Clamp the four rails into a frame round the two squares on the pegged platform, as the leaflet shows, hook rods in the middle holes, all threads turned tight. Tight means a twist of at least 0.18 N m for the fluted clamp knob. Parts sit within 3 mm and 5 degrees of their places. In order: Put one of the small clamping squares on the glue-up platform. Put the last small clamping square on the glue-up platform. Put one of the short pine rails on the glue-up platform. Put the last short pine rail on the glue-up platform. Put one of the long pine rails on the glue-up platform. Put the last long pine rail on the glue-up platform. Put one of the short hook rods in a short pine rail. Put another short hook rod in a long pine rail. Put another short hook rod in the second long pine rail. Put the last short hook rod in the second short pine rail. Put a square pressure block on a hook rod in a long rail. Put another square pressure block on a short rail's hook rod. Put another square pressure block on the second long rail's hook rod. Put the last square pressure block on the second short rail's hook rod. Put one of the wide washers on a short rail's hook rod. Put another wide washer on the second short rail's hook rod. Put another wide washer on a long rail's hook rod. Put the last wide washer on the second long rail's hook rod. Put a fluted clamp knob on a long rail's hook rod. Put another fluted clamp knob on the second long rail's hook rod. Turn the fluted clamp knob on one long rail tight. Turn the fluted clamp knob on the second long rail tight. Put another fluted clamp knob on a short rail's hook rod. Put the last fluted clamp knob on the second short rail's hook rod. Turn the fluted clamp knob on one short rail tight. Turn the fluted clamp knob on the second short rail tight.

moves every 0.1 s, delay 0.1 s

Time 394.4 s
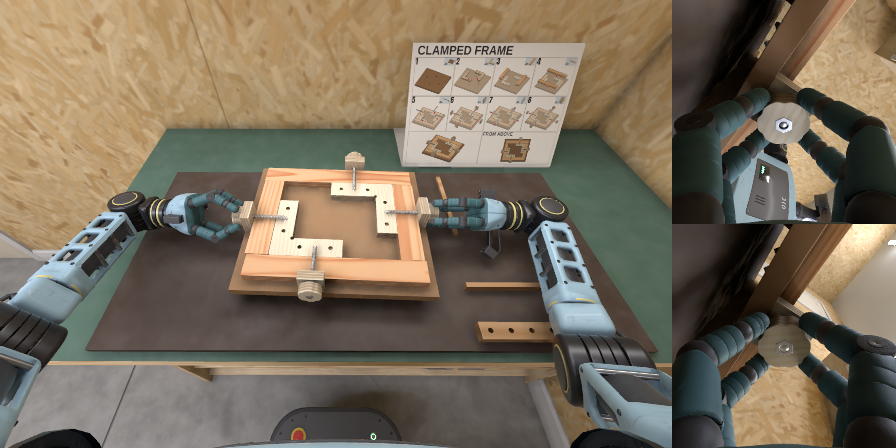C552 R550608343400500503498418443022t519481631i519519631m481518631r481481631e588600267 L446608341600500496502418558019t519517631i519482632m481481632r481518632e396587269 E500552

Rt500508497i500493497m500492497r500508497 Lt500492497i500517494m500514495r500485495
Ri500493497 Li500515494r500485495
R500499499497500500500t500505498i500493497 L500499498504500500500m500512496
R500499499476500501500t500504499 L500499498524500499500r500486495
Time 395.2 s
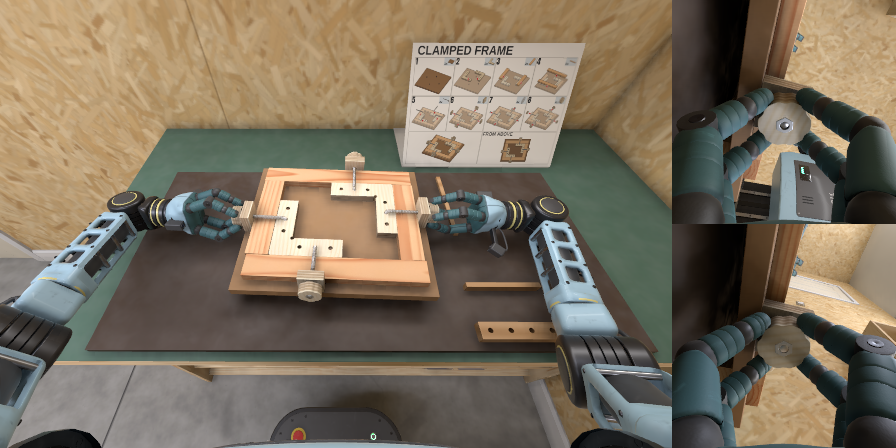C552 R550608344400500503500401485019t519483630i519517630m481517630r481483630e589600267 L446608341600500496501401516016t519516631i519484631m481483631r481517631e397589269 E500552

R500500498429500503500i500490496m500489496r500511496 L501500499571500497500
R500499498429500503500 L500499499571500496500
R500499499429500503500 L500499499571500496500
R500499499429500503500 L500499499571500496500e506505500
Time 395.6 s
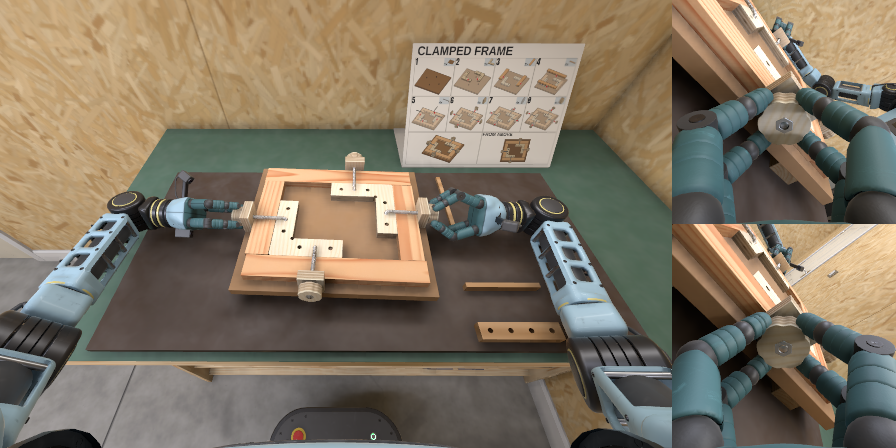C552 R550608343400500503502425566017t519483630i519517630m481516630r481483630e592598267 L446608341600500496498425434016t519516631i519484631m481483631r481517631e400591269 E500552

R500500499429500503500 L500499499571499497500
R500500499429500503500e509492502 L500499499571500497500
R500499499429500503500 L501499499571500497500
R500499499429500503500 L501499499571500497500
